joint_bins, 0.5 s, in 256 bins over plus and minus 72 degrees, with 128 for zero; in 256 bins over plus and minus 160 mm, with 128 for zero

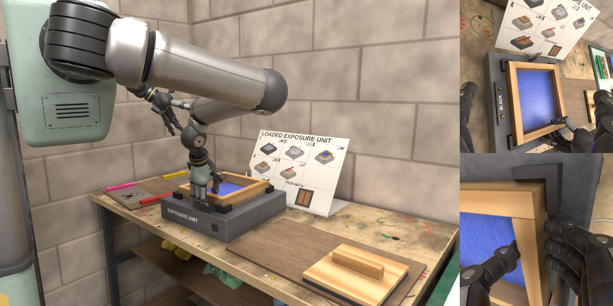R joints 76 9 -103 106 -66 -36 -20, 440 85 111, 30 22 -93, -88 -30 -36, 19, tips 0 -21 144, 23 16 146, 0 15 146, -23 14 146. L joints 100 107 -101 139 -39 -8 -134, 478 343 345, 72 -33 -61, 7 -84 54, 126, tips 0 76 145, 23 -102 129, 0 -74 146, -23 -103 129. Torso joints 832. Base. Camera -4 -828 477, 49 85 -21, 87 -50 -2

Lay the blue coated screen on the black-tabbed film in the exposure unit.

128 127 128 127 127 129 128 44 128 104 140 128 141 132 128 143 134 128 142 133 128 128 128 128 128 128 128 254 128 128 128 128 128 128 128 128 128 128 128 128 128 128 128 128
